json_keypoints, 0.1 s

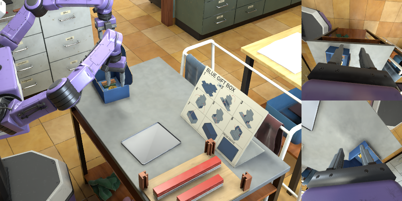R 522 -146 154, 0 0 -100, -88 48 0, 50. L 580 192 165, -1 -2 -100, 100 7 -1, 49. Base. Camera 204 -1449 1140, 27 73 -63, 93 -35 -1
{"right": {"points": [521.9, -146.7, 274.0, 552.9, -163.2, 154.0, 491.6, -129.6, 153.9]}, "left": {"points": [580.9, 194.6, 284.8, 614.7, 194.8, 164.6, 545.8, 190.0, 165.1]}, "base": [0.0, 0.0, 0.000]}

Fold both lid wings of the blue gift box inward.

{"right": {"points": [567.9, -169.2, 282.9, 601.9, -171.7, 162.6, 532.2, -165.2, 163.1]}, "left": {"points": [580.6, 196.1, 284.5, 614.4, 196.4, 164.3, 545.5, 191.4, 164.8]}}
